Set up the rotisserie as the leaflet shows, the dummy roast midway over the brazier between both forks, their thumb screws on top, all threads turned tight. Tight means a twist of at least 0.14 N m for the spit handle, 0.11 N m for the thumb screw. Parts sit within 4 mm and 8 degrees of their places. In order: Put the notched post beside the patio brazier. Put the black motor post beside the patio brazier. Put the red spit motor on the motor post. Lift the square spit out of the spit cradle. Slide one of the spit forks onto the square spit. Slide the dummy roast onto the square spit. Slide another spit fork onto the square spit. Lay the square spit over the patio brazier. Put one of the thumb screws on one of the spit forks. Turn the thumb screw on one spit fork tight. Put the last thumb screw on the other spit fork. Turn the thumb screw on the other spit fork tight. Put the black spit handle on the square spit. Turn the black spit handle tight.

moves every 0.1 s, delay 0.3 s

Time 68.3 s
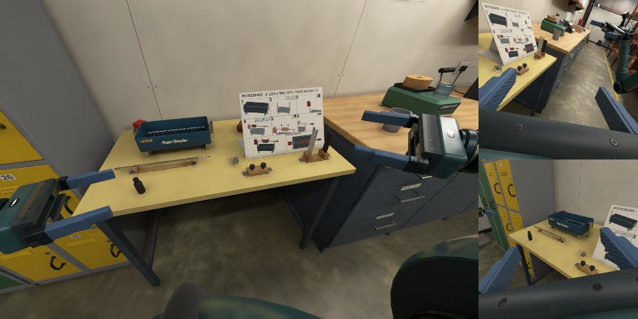C538 R563542331416507554553482583110e602604265 L443561309586507551551490415110e399602220 E485538

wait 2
R498499500500499501500
R495497500501497502500
R491495500502496502500
R488493500502495503500
R485491499502493504500e501498507
R482489498502491506500e501497507
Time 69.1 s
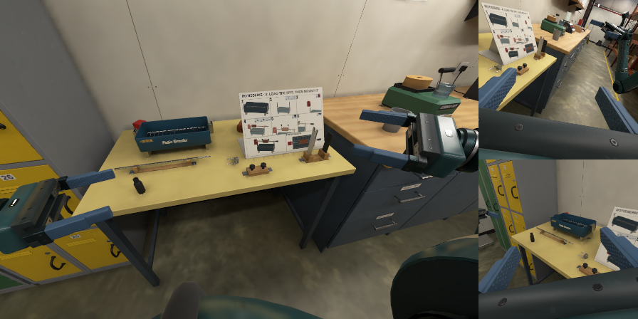C538 R562541331415505552550482584110e602604266 L443561309586507551551490415110e399602221 E485538

R479487497502490507500e499498510
R477485497503488508500e498498513
R476483496503487509500e498497514
R475482495502487510500e497496515
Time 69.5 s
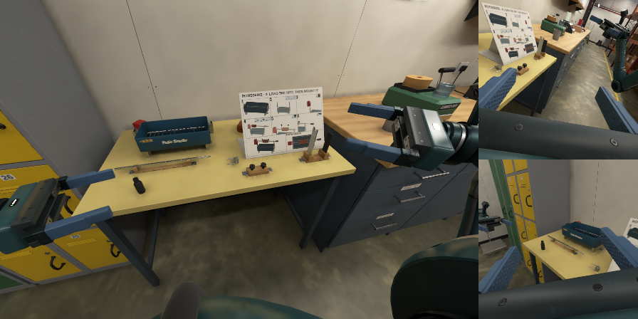C538 R555537331409498542542483589110e601603269 L443561309586507551551490415110e399602221 E485538

R474481494501486510500e496496516
R473480494500485511500e497495517
R473479493499485511500e497494517
R473480493497484511500e496494518
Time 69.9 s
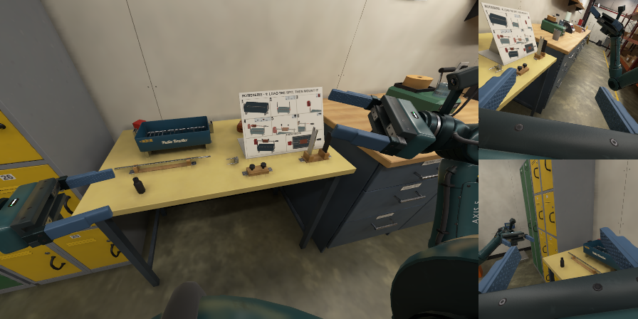C538 R544529329404484524526484595110e601602275 L443561309586507551551490415110e399602221 E485538

R473481494496484511500e496493518
R473481496494485512500e496492519
R473482497492486511500e497492518
R471485499490486509500e497490519
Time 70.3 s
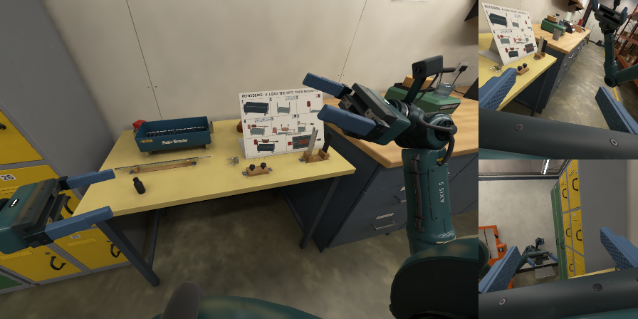C538 R532521326405469502505490599110e599599283 L443561309586507551551490415110e399602220 E485538

R470488502488487508500e497489519
R469491505486488507500e497488518
R467495508484489505500e497487518
R465500510482491502500e498486517
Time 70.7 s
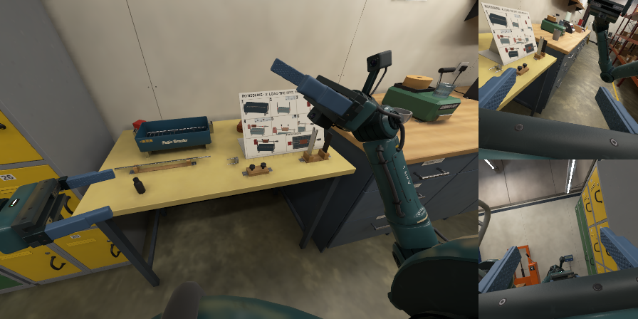C538 R521514325411456488487500599110e598595291 L443561309586507551551490415110e399602221 E485538

R464505513481493500500e498485517
R463508517480496499500e498484517
R461509522479499498500e497482519
R460509527478504496500e495478521
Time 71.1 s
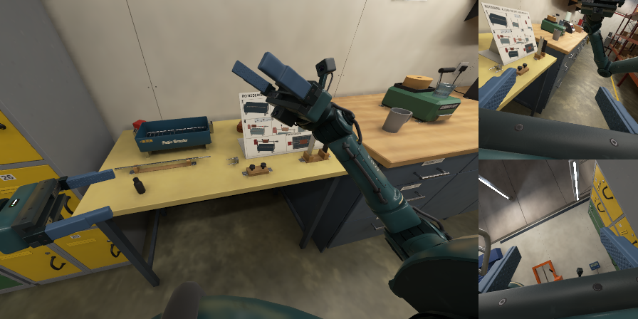C538 R504512329417445486469525592110e596590299 L443561309586507551551490415110e399602220 E485538

R461509531478508494500e494476522
R463511532479511491500e492474522
R467515529481513487500e491474520
R470521525483513483500e491474518
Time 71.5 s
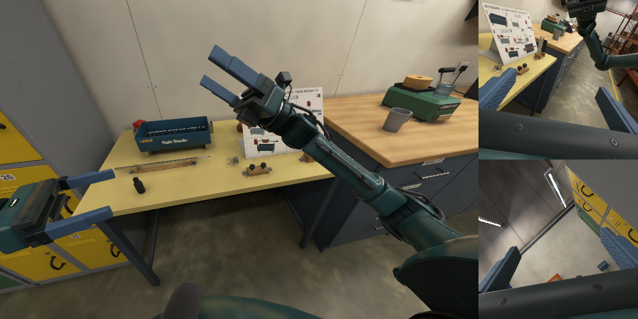C538 R487515339416447505471553580110e594582308 L443561309586507551551490415110e399602220 E485538

R473528518486511479500e491472517
R477533512488510475500e491471516
R482537506490508472500e491471514
R488542499492506470500e492471512
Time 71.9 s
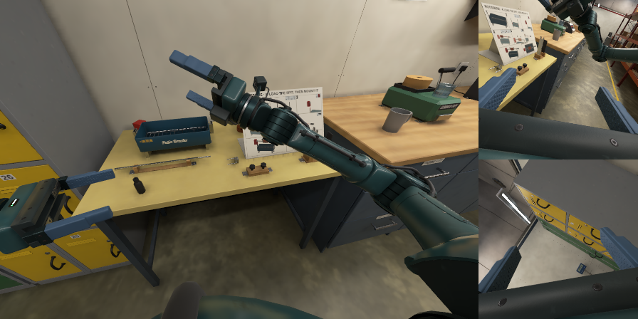C538 R475522350411465530494574567110e589571316 L443561309586507551551490415110e399602221 E485538

R494545495493504469500e493472510
R502545491493502468500e492471509
R509543488494500468500e493472507
R515541486495499468500
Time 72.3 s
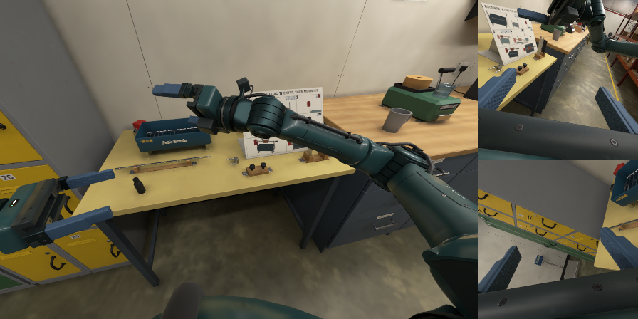C538 R466538353410507544532578553110e586560322 L443561309586507551551490415110e399602221 E485538

R520537485496497468500
R524533484496496470500
R527528485496496472500
R528523485497496474500e497478501
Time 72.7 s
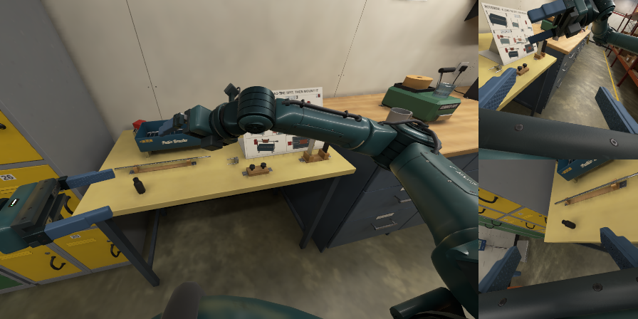C538 R471558348428555542569555547110e583548325 L443561309586507551551490415110e399602221 E485538

R528518486497496476500e495479501
R527513487496496478500e496483500 Le500500500
R525510489496496481500e496486500
R522508491497497484500e498487499
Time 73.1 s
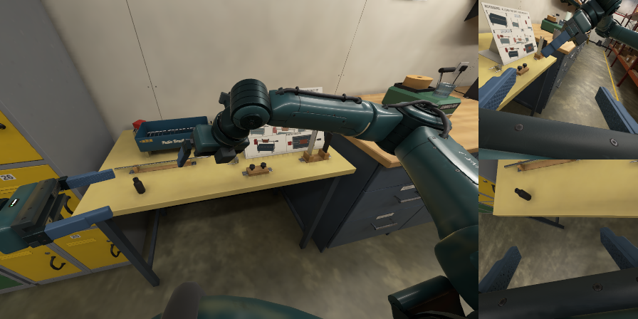C538 R482570341453581535583526549110e581539326 L443561309586507551551490415110e399602220 E485538

R519504492498498487500
R515503494498498490500
R510502496498498493500
R506501498499499496500
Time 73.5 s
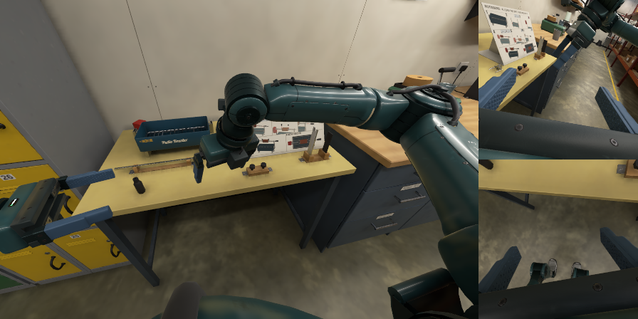C538 R491573337473592529585508553110e580532326 L443561309586507551551490415110e399602221 E485538

hold
hold
hold
B501499499
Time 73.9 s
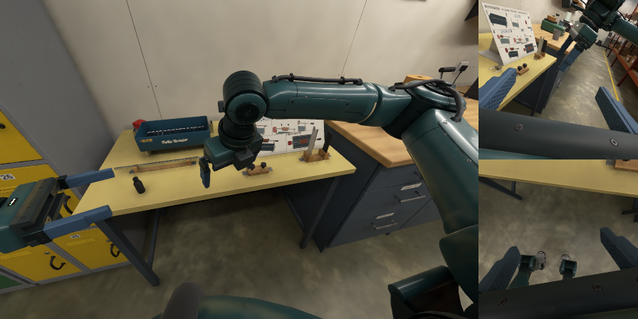C538 R496574335483595526584500555110e579530326 L443560309586507551551490415110e399602221 E485538

B504496498
B509492495
B515487492
B520482489
B525478486
B529475484
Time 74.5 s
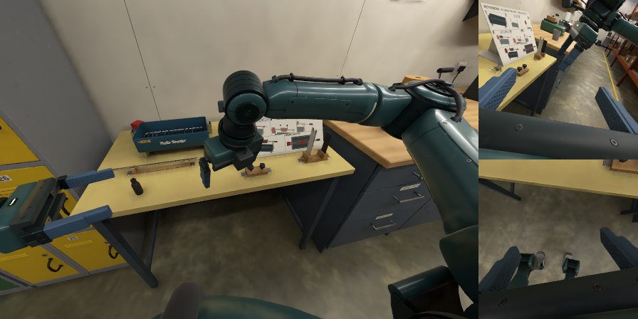C538 R496574335483595526584500555110e580530327 L443560309586507551551490415110e400602222 E485538

B532471482
B535468480
B537465479
B540464478
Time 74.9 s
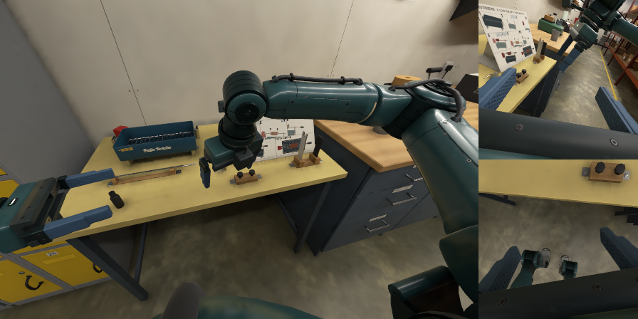C538 R496574335483595526584500555110e579530326 L443560309586507551551490415110e399602221 E485538

B541462477
B542462476
B542462476
R500500499 B541462476
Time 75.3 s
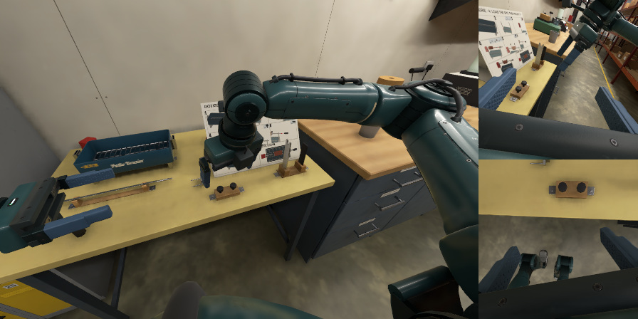C538 R496574335483595526584500555110e579530326 L443560309586507551551490415110e399602221 E485538

B541463477
B539465478
B537467479
B533469481
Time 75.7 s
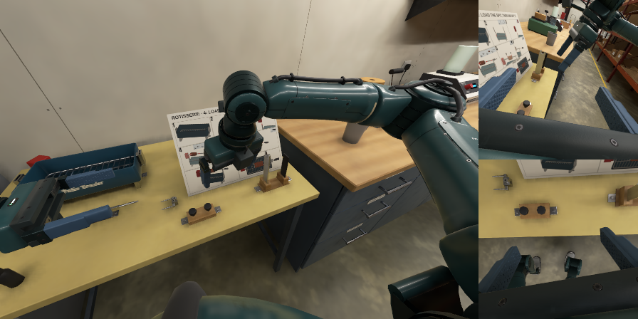C538 R496574335483595526584500555110e580530326 L443561309586507551551490415110e399602221 E485538

B530473483
B526476485
B521481488
B517485491
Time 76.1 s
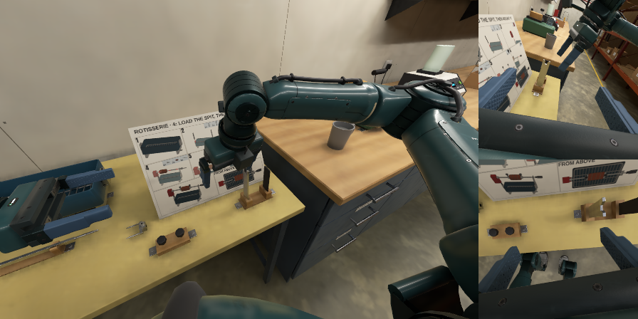C538 R496574334483595526584500555110e579530326 L443561309586507551551490415110e399602221 E485538

B512490494
B506494496
hold
hold
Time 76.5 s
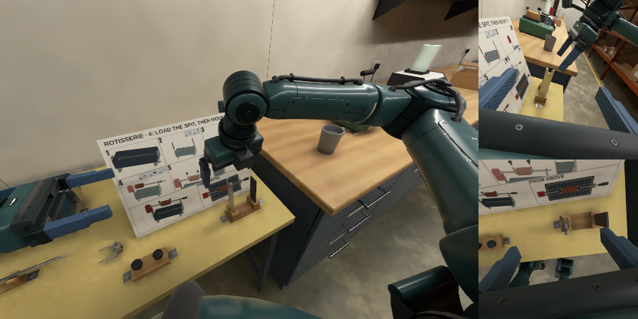C538 R496574334483595526584500555110e579530326 L443561309586507551551490415110e399602221 E485538

hold
hold
hold
hold
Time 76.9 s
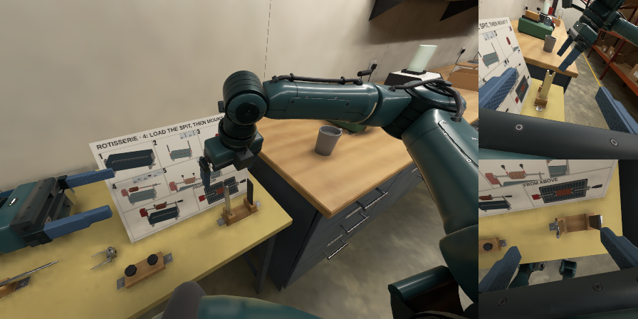C538 R496574334483595526584500555110e579530326 L443560309586507551551490415110e399602221 E485538

hold
R499519500500500500460
R499535499500500500460
R499527499500500500460
R500510499500500500460
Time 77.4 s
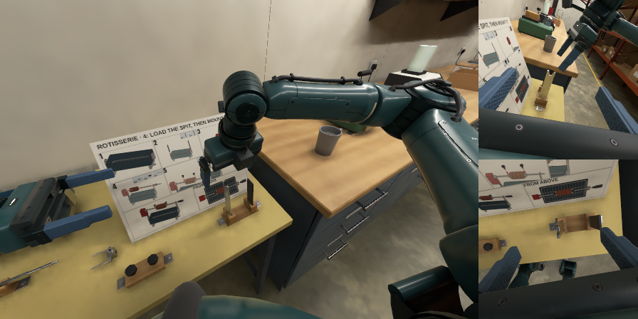C538 R496574334483595526584500555110e579530326 L443561309586507551551490415110e399602221 E485538

R500501499500500500460
R500500500500500500468
hold
hold
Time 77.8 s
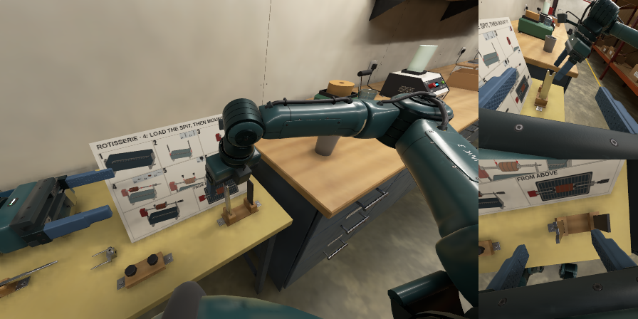C538 R496584334483595526584500555082e579535326 L443561309586507551551490415110e399602221 E485538

hold
hold
R500509504500503500483
R499517507500507499481
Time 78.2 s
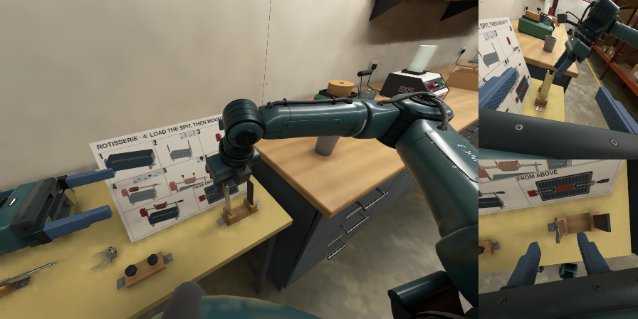C538 R496584334483595526584500555050e579535327 L443561309586507551551490415110e399602221 E485538

R498519506
R498516505500502500497
R498515504
R498515504
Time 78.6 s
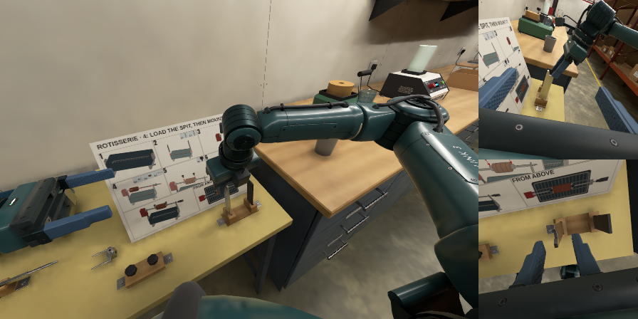C538 R496588336485595527586499550033e578537327 L443560309586507551551490415110e399602221 E485538

R497515504
R498514504
R499509503
hold
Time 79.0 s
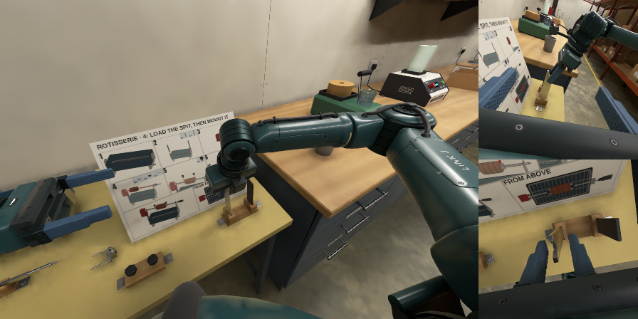C538 R495595338486595527587499549030e577540327 L443561309586507551551490415110e399602221 E485538

hold
R500499500500500500470
hold
R500500500
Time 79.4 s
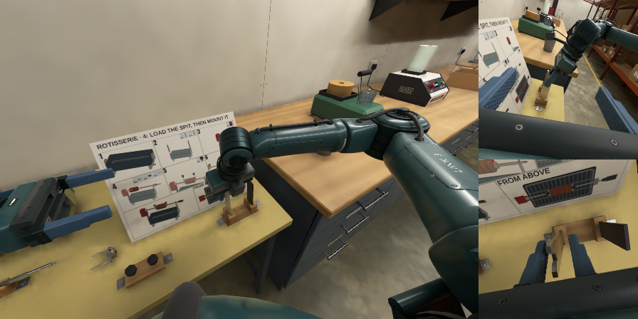C538 R494599339486595527587499549030e576542328 L443561309586507551551490415110e399602221 E485538

hold
hold
hold
hold
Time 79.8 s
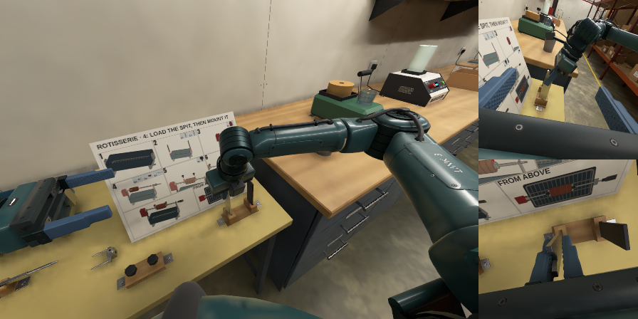C538 R494598339486595527587499549008e576542328 L443561309586507551551490415110e399602221 E485538

hold
R500491500
R500483500
R500479500
R500478500 L502501502498499501493
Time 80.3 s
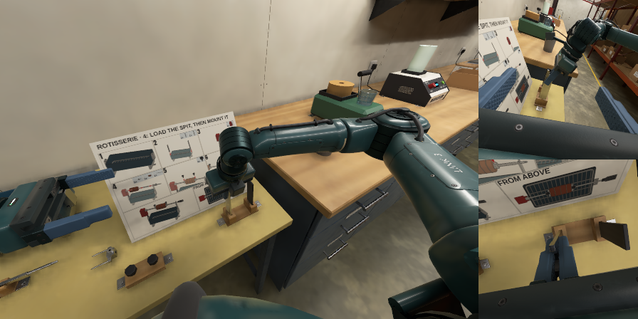C538 R494598339486595527587499549005e576542327 L443561309586507551551490415110e399602221 E485538

R496467502500499500500e497482500 L512507512490497504500
R492458503e493475500 L524514521482494506485
R488454505500499500500 L535516517479491508500
R485454506500498500500 L544515507478489509493
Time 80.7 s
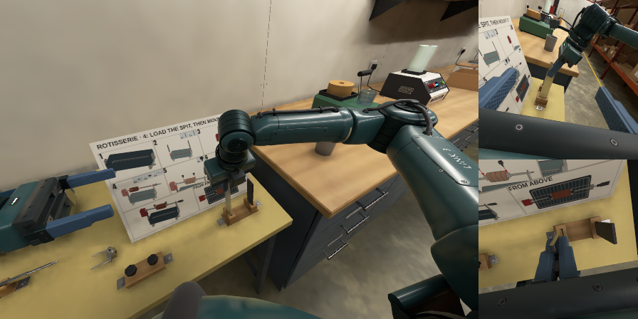C538 R494590339486595527587499549005e577539327 L443561309586508551552490415110e399602221 E485538

R483454506 L548513500478488509500e495486538
R483455506501498500500 L548513498478487508492e509494550
R482456507 L546512498479485508500e521497560
R481456507500499501500 L546511499481484508493
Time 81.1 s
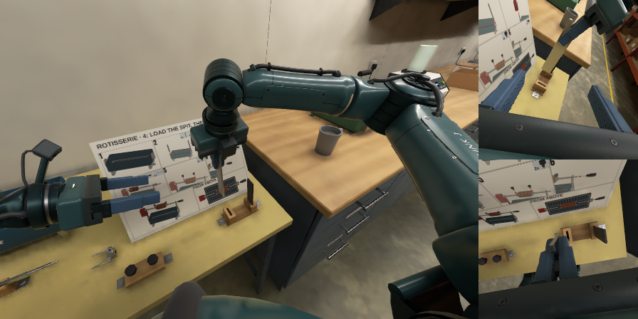C538 R489571341485595526586500551005e572528327 L458567316577532555563473427088e391594231 E485538

R481456507500498501500 L546511499482484508500
R481456507 L547511499482483508493
R481457507501499500500 L546511501483482508500e553480560
R481460507501499500500 L545512502483482508492e547467554
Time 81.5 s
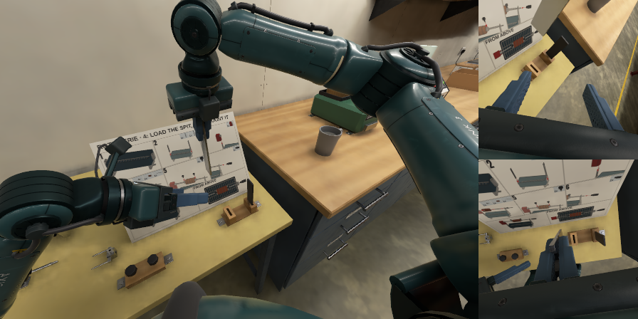C538 R481550344484595525585500553005e562519326 L481573316558560555581461457073e399593255 E485538

R488474504 L544513505484481509500e544458548
R496491501500499501500 L543514510486481509493e545455540
L541516517486480510500e545454532
L533517524487480509500e542455523
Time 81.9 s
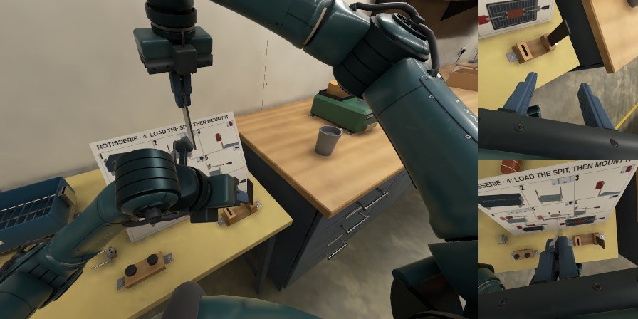C538 R473532346484595526583500555005e551510323 L501578317535579550593465490057e421584282 E485538

L521517533489479509500e535457516
L508517540490479510500e531458511
L494515544491479510500e526459507
L486512543492480510500e525463503
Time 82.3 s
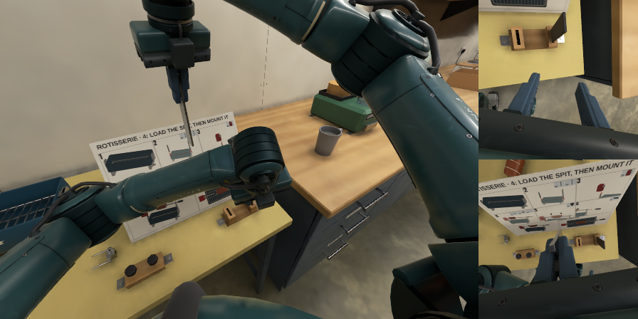C538 R472531347482595525583501556005e549509322 L517585326508592539595481525050e440564296 E485538

L489506527495488505500e514480500
L496502510
L499501501500500499500
hold
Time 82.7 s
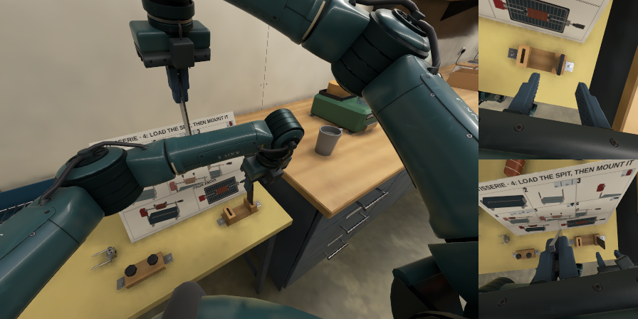C538 R472531347482595525583501556005e549509322 L515591341485595528586499551050e453546299 E485538

L500502500500500499483
L499511502500502498500
L498520504501504498481
L497521505
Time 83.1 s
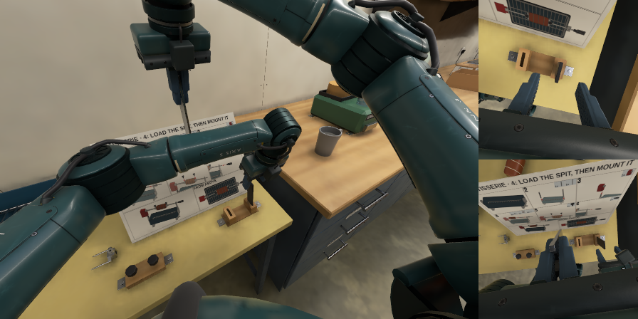C538 R472532347482595525583500556005e550509322 L514592344483595526584500554050e454545299 E485538

L498517505500502499500
L498515504
L498515504
L498515505
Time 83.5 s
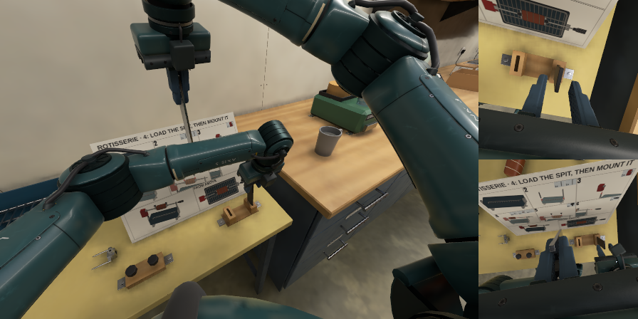C538 R472532347482595525583501556005e550509322 L513599346486595527586498551031e452549299 E485538

L498514504500500500497
L499508502500500500497
hold
hold
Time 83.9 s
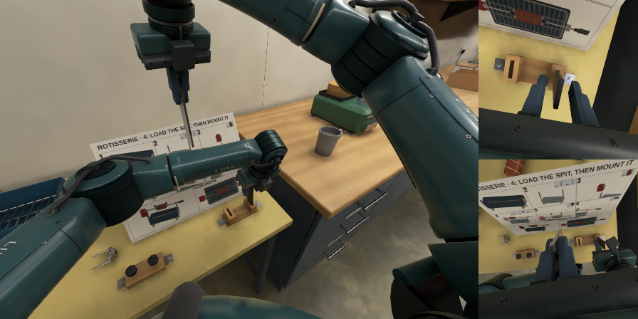C538 R472532347482595525583500556005e550509322 L512605348486595527586498551031e452552299 E485538

L500500499500500500472
hold
L500500500
hold
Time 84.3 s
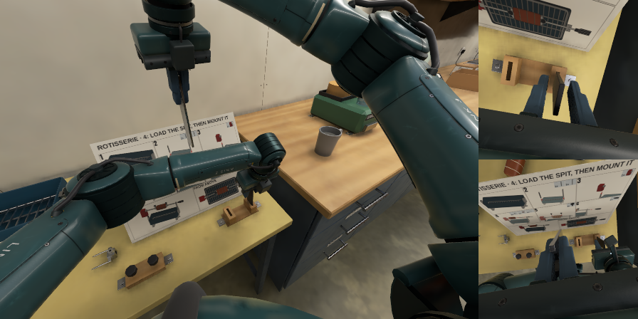C538 R472532347482595525583501556005e550509322 L511607348486595527586498551024e452553299 E485538

hold
hold
hold
hold
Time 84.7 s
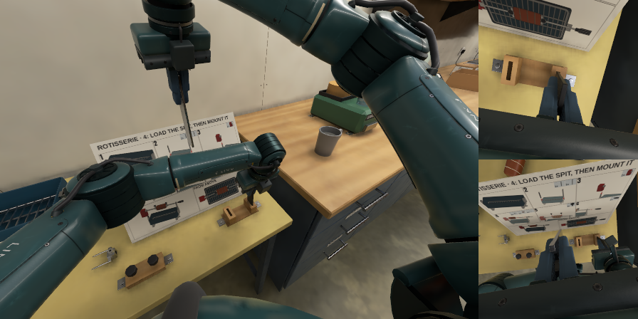C538 R472532347482595525583501556005e550509322 L511607348486595527586498551005e452553299 E485538

E509502
E532506
E565511
E592516
E604518
E595517
E566512
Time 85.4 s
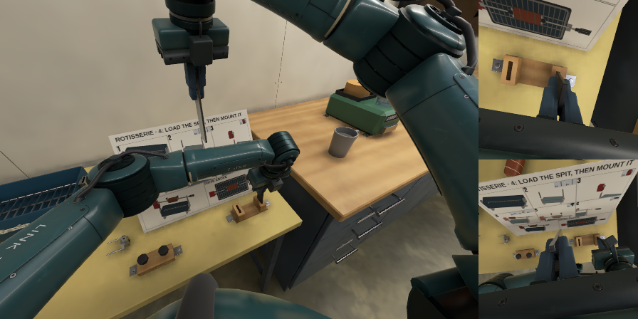C539 R485531350485595527589501546005e559509317 L524607347489595528591498541005e460553304 E492539

hold
hold
hold
hold
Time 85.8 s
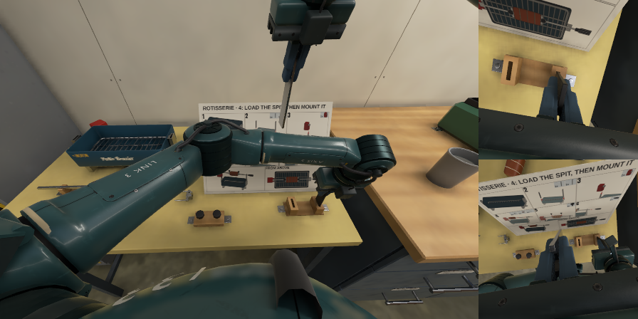C543 R533530348497595531600501507005e588508289 L568605330501595530600498501005e492552317 E515543

hold
hold
L500491500
L500483500
L500479500
